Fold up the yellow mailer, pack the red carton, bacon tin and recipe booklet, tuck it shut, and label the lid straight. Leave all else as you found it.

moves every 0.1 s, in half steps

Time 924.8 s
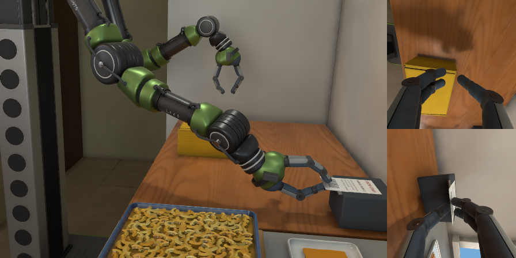C515 R573582460598514488514401499001t500491646i512507647m488511647e453526510 L534559618504599489600496494021t500520646i512482647m488482647e439542645

Ri500499499m500495500
Rm500495500
Rt500504498i500494498m500498499
Rt500509495i500490496m500495497
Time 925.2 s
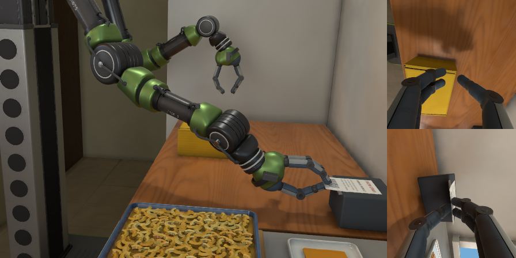C515 R573582460598514488514401499000t500492646i512508647m488507647e453526510 L534559618504599489600496494021t500520646i512482647m488482647e439542645

Rt500513493i500487495m500492495
Rt500513493
R492498503
R487496504
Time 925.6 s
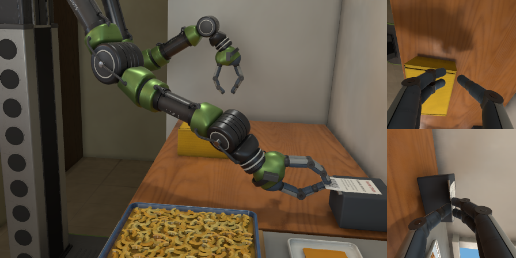C515 R574582460598514488514401499000t500493645i512506647m488507646e453526510 L534559618504599489600496494021t500520646i512482647m488482647e439542645

R482496505
R479492505m500492497
R476492505t500511495
R473490505
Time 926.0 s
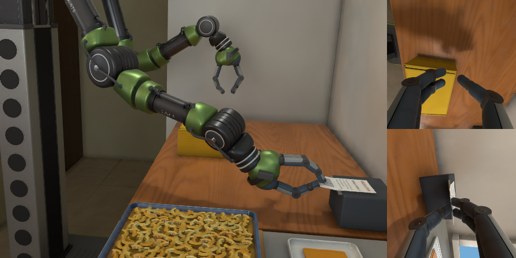C515 R571582460598515488514401499000t500494645i512506647m488507646e449529512 L534559618504599489600496494021t500520646i512482647m488482647e439542645

R472488506
R470484505
R466480506
R463476506
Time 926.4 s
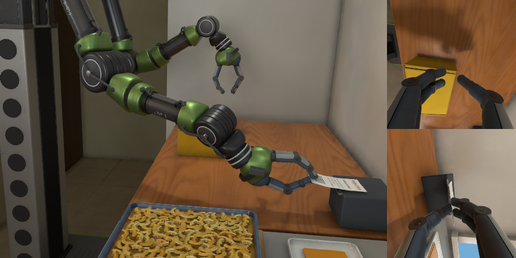C515 R565580461598515488515401499000t500494645i512506647m488507646e444533515 L534559618504599489600496494021t500520646i512482647m488482647e439542645

R458472506
R458468506
R463464506
R470458510
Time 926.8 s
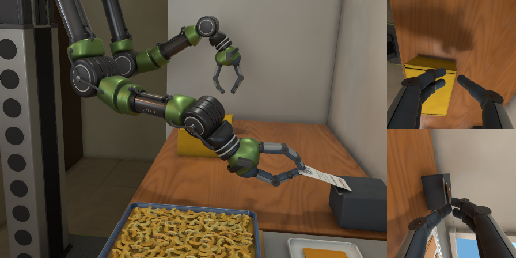C515 R559575462598515487515401499000t500494645i512506647m488507646e437537518 L534559618504599489600496494021t500520646i512482647m488482647e439542645

R468452530m500491496
R457448556
R450458586500500500500
R448472608501500501500
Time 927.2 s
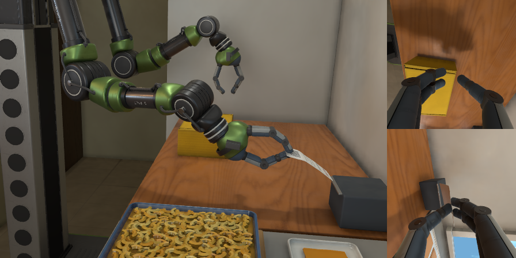C515 R552567469598515487515401498000t500494645i512506647m488507646e428541525 L534559618504599489600496494021t500520646i512482647m488482647e439542645

R450486618
R450492621500500503500
R450494621 L499500501
R451494622
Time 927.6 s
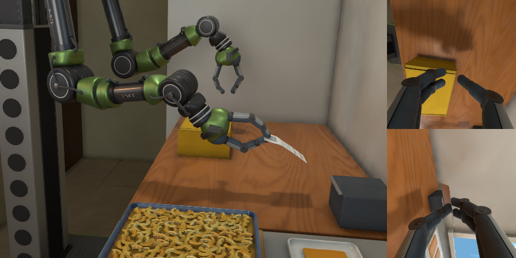C515 R543565490598517487517401498000t500494645i512506647m488507646e415544536 L534559618504599489600496494021t500520646i512482647m488482647e439542645

R451494622501500501500
R451494622
R450494621500500503500
R451494620
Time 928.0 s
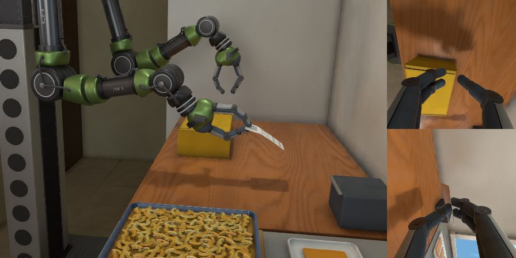C515 R536565509597518487518402498000t500494645i512506647m488507646e401545542 L534559618504599489600496494021t500520646i512482647m488482647e439542645

R451494620500500503500
R451494620
R450494621501498501500
R450494621501498501500
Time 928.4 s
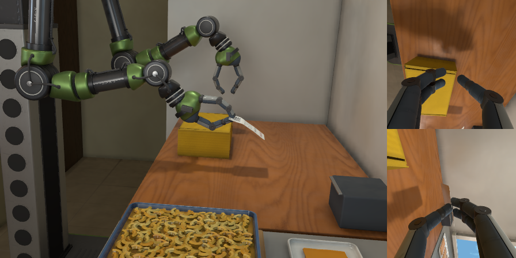C515 R527564529597520486520402498000t500494645i512506647m488507646e390544542 L534559618504599489600496494021t500520646i512482647m488482647e439542645

R450494621
R451496620500500503500
R452494621500500503500
R452496621
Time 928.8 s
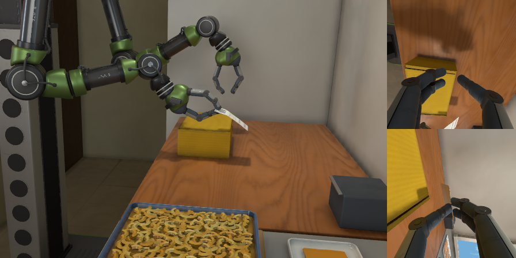C515 R518563553597522486521402497000t500494645i512506647m488507646e386543535 L534559618504599489600496494021t500520646i512482647m488482647e439542645

R450494621503500503500
R451494620
R454494611
R461496598500498503500
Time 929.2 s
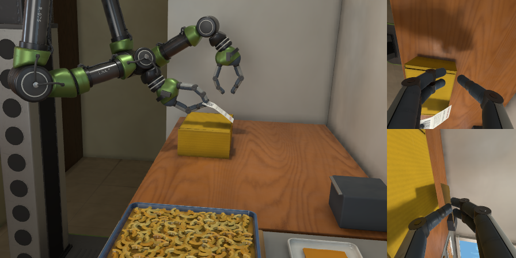C515 R510562573596523486523403496000t500494645i512506647m488507646e390543531 L534559618504599489600496494021t500520646i512482647m488482647e439542645

R469498573
R478498548
R489498526m500490495
hold
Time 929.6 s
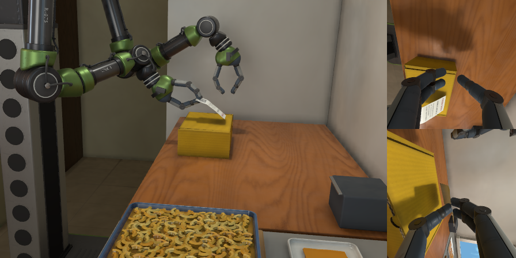C515 R505562584596524486524403497000t500494645i512506647m488507646e395544531 L534559618504599489600496494021t500520646i512482647m488482647e439542645

hold
hold
hold
hold
R497500497
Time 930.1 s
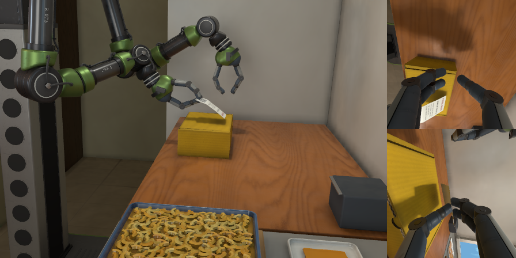C515 R505562584596524486524403497000t500494645i512506647m488507646e395544531 L534559618504599489600496494021t500520646i512482647m488482647e439542645

hold
hold
R499500499
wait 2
R497506500 L492500468501504499500
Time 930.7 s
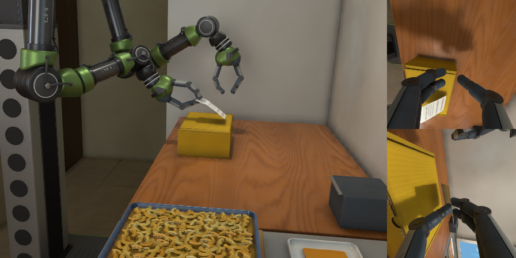C515 R505562584596524486524403497000t500494645i512506647m488507646e395544531 L534559618504599489600496494021t500520646i512482647m488482647e439542645

R499514499 L488502435504506499500
R499520499 L483504411507508498500
R497520497 L483506408507508498500
R496518499500498503500 L483510414507506498500
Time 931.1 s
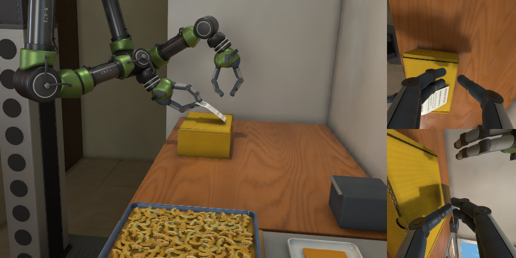C515 R505565584596524486524403497000t500494645i512506647m488507646e394544531 L532560607504600492599495491021t500520646i512482647m488482647e440542641

R494516500502498507500 L485512421504506499500
R493514502502498510500 L486512431504504499500
R492514503503500514500 L488512438504504499500
R490514502502500516500 L488514444504502499500
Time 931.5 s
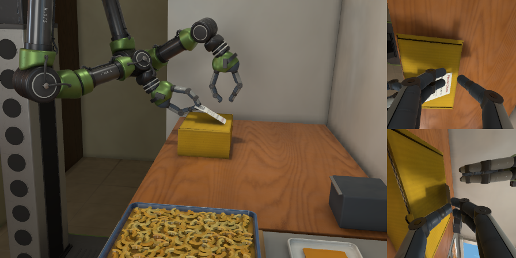C515 R505568583595528487528404496000t500494645i512506647m488507646e394544531 L530562594505600495599495487021t500520646i512482647m488482647e441541637

R490514502502500516500 L488516446504500499500
R492514500502500513500 L488520449504500499500
R493512502502500513500 L489522453
R493512502502500510500 L492524465503500500500
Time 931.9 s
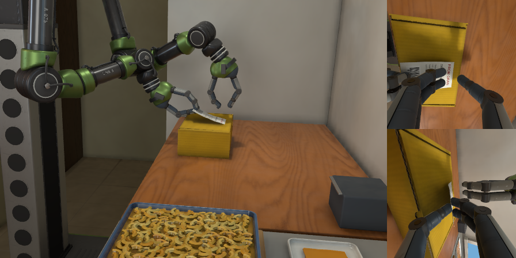C515 R503571584592537488537407495000t500494645i512506647m488507646e395544532 L528566584505600498599494486021t500520646i512482647m488482647e441540634

R493512502502500510500 L493526476
R493512502502500510500 L496528487
R493510502502500510500 L497530494
R496506501 L497528500
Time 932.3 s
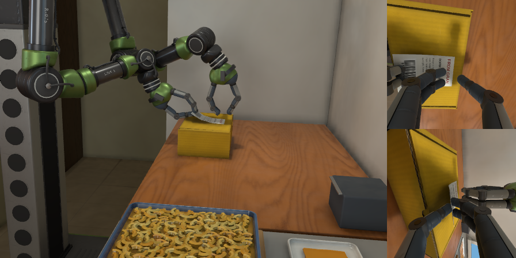C515 R502573584590543488543410494000t500494645i512506647m488507646e395544533 L528571580505600499599495487021t500520646i512482647m488482647e441540633

L497528503
L499522501
L499520501
L497514500
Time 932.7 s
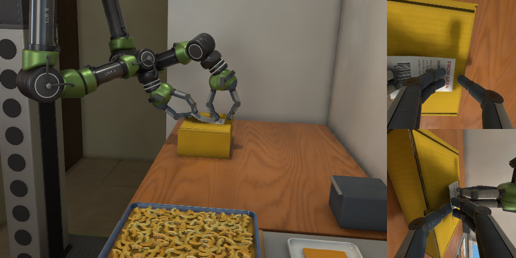C515 R502574584589544488544410494000t500494645i512506647m488507646e395544533 L528575580505600499599495487021t500520646i512482647m488482647e440541634

L497510500
hold
L500508500
Lm500499501
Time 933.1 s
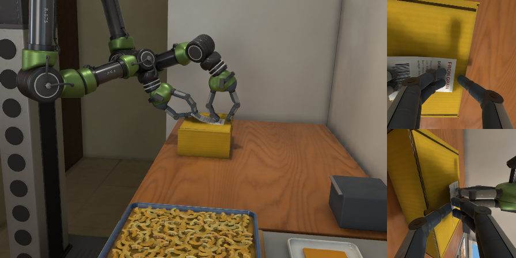C515 R502574584589544488544410494000t500494645i512506647m488507645e395544533 L527576580505600499599495487020t500520646i512482646m488482646e440541634

Rt500510495i500488494m500491496 Li500499501
Lm500499501
Rt500508497i500491496m500494498
Rt500503499i500497499m500498499
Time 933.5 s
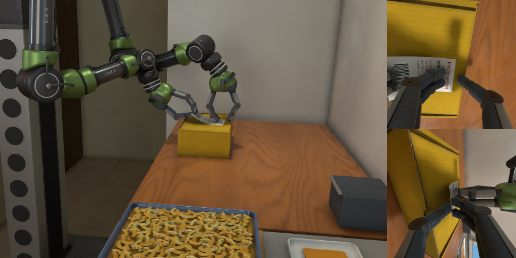C515 R502574584589544488544410494000t500494645i512506647m488506645e395544533 L528576580505600499599495487021t500520646i512481647m488481647e440541634

Rt500499500i500501500m500501500 Li500499500
Rt500498500i500502500m500502500
Rt500497500i500503500m500504500
Rt500496500i500504500m500505500
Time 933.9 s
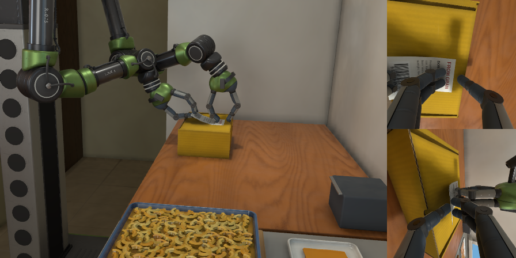C515 R502574584589544488544410494000t500491645i512508647m488508646e395544533 L528576580505600499599495487021t500520646i512481646m488481647e440541634

Rt500491500i500509500m500507501
Rt500491500
Rt500492500i500505500
Rt500495500 Li500500501
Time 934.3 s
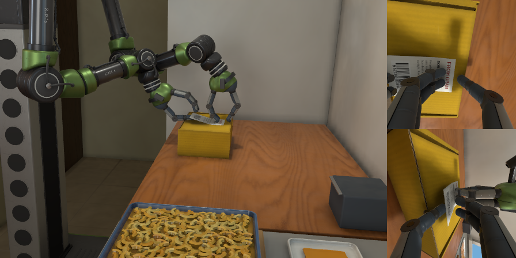C515 R502574584589544488544410494017t500482645i512516647m488515646e395544533 L528576580505600499599495487021t500520646i512481646m488481647e440541634

Rm500501500
R496494501m500501500 L497504500501500499500
R493488502t500499500
R483484503
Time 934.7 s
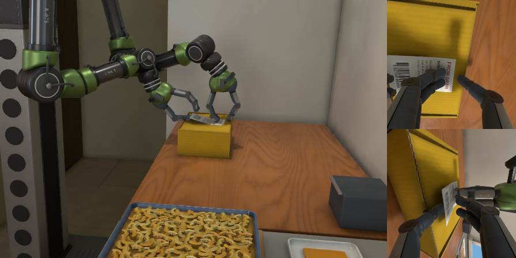C515 R502573584589544488544410494020t500479646i512516647m488516646e396544533 L528576580505600499599495486021t500520646i512481647m488481647e440541634

R468484505t500502499i500500499
R452488506t500503499
R442492508t500504499 Lm500501500
R436500508499500499500t500504499
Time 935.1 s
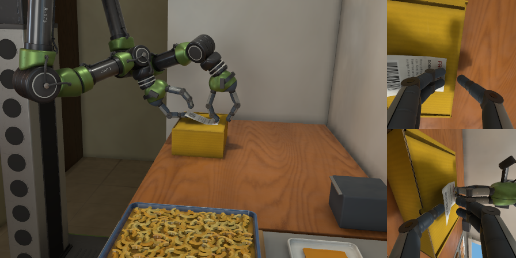C515 R496571584589544488543410494020t500479646i512516646m488516647e394544530 L528576580505600499599495486022t500520646i512481647m488480647e440541633

R435504510t500505499 Li500501500
R448512508500500497500t500502500
R463518506501500496500
R475528503500500494500
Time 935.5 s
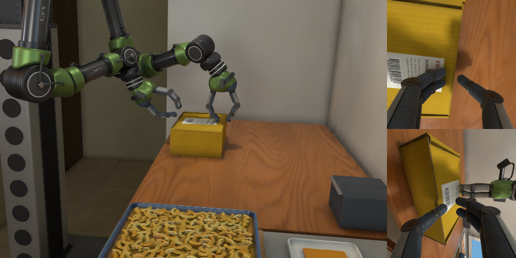C515 R487573586590542488542409494016t500483645i512516646m488516647e391543524 L528576580505600499599495487021t500520646i512482646m488482647e440541633

R483538503500500494500
R489544503499500496500
R496546501499500496500
R503546500499500496500
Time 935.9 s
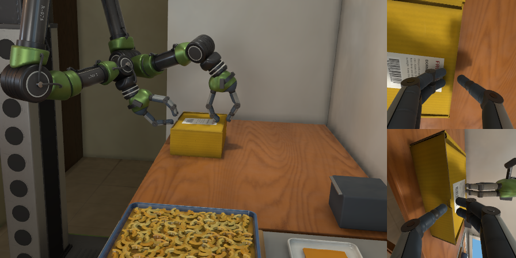C515 R485580586591540488539408495016t500483645i512516646m488516647e391542522 L528576580505600499599495487021t500520646i512482646m488482647e440541633

R510544498
R516536498500500497500
R517532497
R521528495i500494499m500494499 Li500497501m500497501
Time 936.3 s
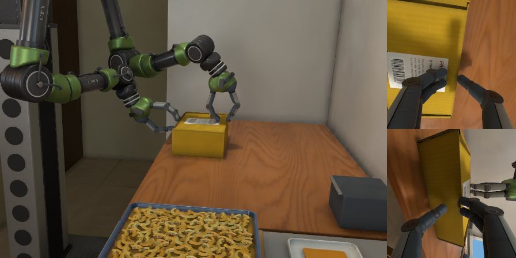C515 R486585586592536488536407495023t500483645i512524648m488524648e391542522 L527576580506600499599494487019t500520646i512483646m488484646e440540633

R524526495i500490498m500490498 Lm500496501
Ri500486498m500486498
Ri500483497m500483497 Li500496502m500496501
Ri500480496m500480496 Lm500496501
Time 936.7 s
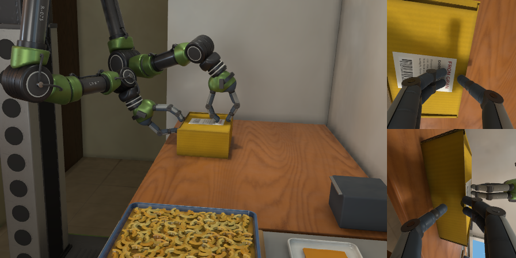C515 R489586586593535488535406495029t500483645i512529650m488529649e391542524 L527576580506600499599494487020t500520646i512483646m488483646e440541634

R504514496i500477494m500476494
Ri500475493m500474493
Ri500473492m500473492 Li500496501
R503514497i500472491m500471491 Li500495501
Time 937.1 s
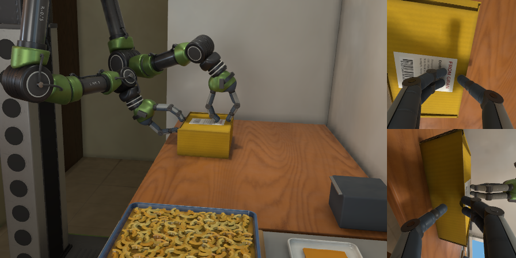C515 R489586586593534488534406495026t500483645i512526649m488527649e391542524 L527576580506600499599494487021t500520646i512483647m488481646e440541634

R500512497i500470490m500470490 L500504503m500498501
R500510497i500469489m500469489 L494504503
R497510497i500469487m500468488 L487504504
Ri500469487m500468487 L477504506i500496501
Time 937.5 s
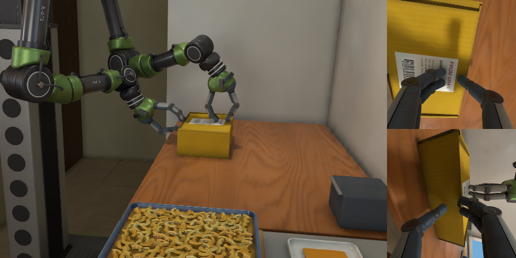C515 R490584586593535488534406495021t500483645i512521649m488521648e391543524 L526576580506600499599494486021t500520646i512482647m488481647e439541634

Ri500470486m500469486 L469504506
Ri500470486m500469486 L466504506
Ri500470486 L463504506
Ri500471486m500470486 L465504505m500498501
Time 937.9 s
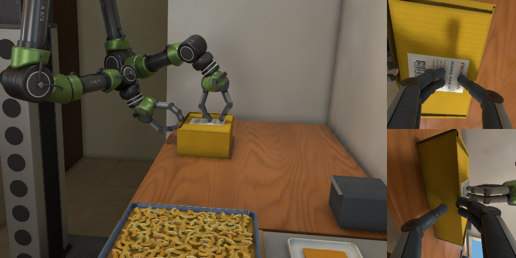C515 R489584586593535487534406495019t500483645i512519647m488519647e391543524 L521576581506600499599494487022t500520646i512480647m488481647e436542636

Ri500471485m500469485 L463504506
Ri500470485 L466504506
L465504508i500498501
L466504506
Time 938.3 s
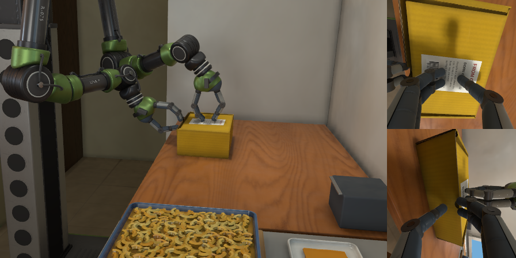C515 R489584586593534487534406495017t500483645i512518647m488518647e391543524 L515576582506600499599494487022t500520646i512480647m488481647e431543639

Rm500469485 L466504506i500499501
Ri500470485 L466504506
L466504506
Rm500468485 L470504505m500499500
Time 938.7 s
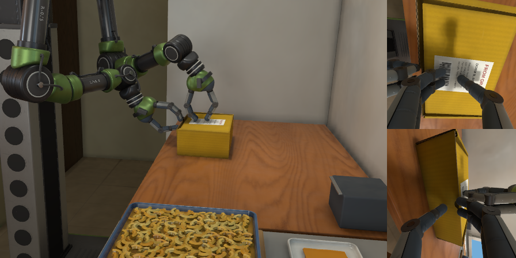C515 R489584586593534487534406495017t500483645i512517647m488517647e391543524 L509577583506600499599494487021t500520646i512481647m488481647e428544641

L476504505
Ri500470484
Li500498500
Rm500468485 Li500498500
hold
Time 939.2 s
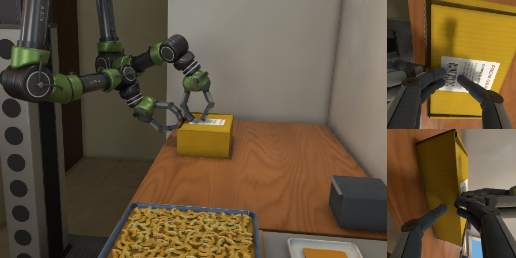C515 R489583586593534487534406495016t500483645i512516646m488517646e392543524 L506577583506600499599494486021t500520646i512481647m488481647e426544643

Ri500470485
R496524496t500495500i500474486m500473486 L501500501t500504500i500494501m500495501
R489520492t500487500i500484489m500482489 L501490504t500512500i500484500m500485500
R479514485t500484500i500490491m500488492 L504476510t500514500i500480500m500480500
R458506462t500488500i500493493m500492493 L513452524i500486499m500485499
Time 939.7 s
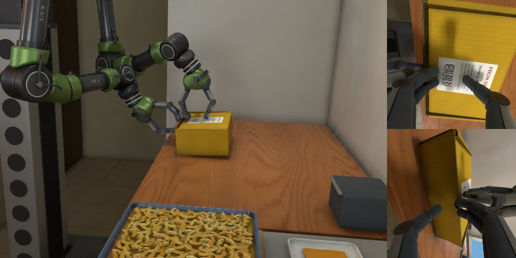C515 R487584585592536487536407495025t500470645i512511640m488514643e391542523 L507575584505600499599494487048t500531646i512466647m488466647e426544643

R444498437i500499497m500494495 L519430538i500497500m500496500
R437482425i500519506m500515504 L525418552i500503500m500502500
R436484419t500499500i500522507m500522507 L524418562
R442488425i500517505m500519506 L527422567m500502500
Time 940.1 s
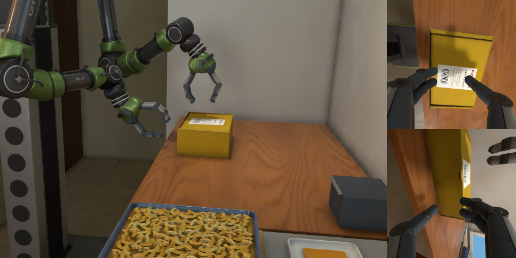C515 R477583572592538488538407495043t500466645i512527645m488525645e382537511 L511561593505600499599494486051t500534646i512466647m488466647e428544642

R452492431i500509502m500511502 L529426570
R465496450m500505501 L529434567m500501500
R477498466 L525442560
R487498485 L519456544
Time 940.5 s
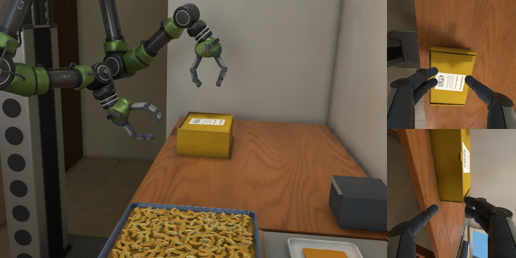C515 R471582563592538488538407495049t500466645i512532646m488532647e375531502 L516550604505600499599494486051t500534646i512466647m488467647e433543642

L512470531
L506486517
R497500500
hold
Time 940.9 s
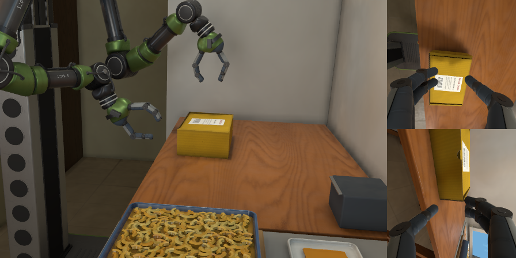C515 R471582563592538488537407495049t500466645i512532646m488533647e374531501 L518547607505600499599495486051t500534646i512466647m488467647e435543642

hold
hold
hold
hold
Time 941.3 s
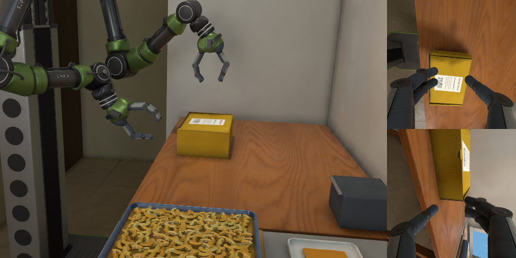C515 R471582563592538488537407495049t500466645i512532646m488533647e374531501 L518547607505600499599495486051t500534646i512466647m488467647e435543642

hold
R499500501
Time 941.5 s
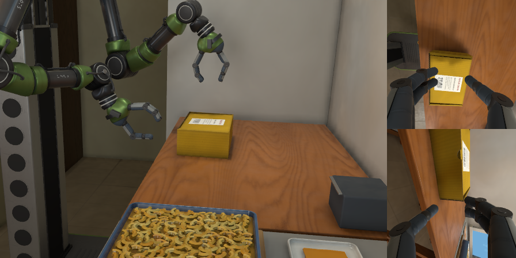C515 R471582563592538488537407495049t500466645i512532646m488533647e374531501 L518547607505600499599495486051t500534646i512466647m488467647e435543642

hold
hold
R499500501
done
